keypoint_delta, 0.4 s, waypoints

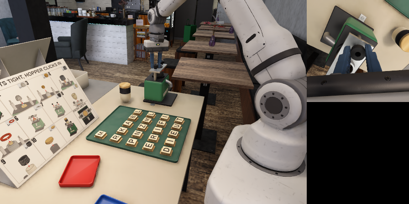R 18 293 960, 0 100 0, -95 0 -30, 25. Base. Camera 500, 1 46 89, 100 -2 0

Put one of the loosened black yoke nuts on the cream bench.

R518482504491500489507500511 B500500500
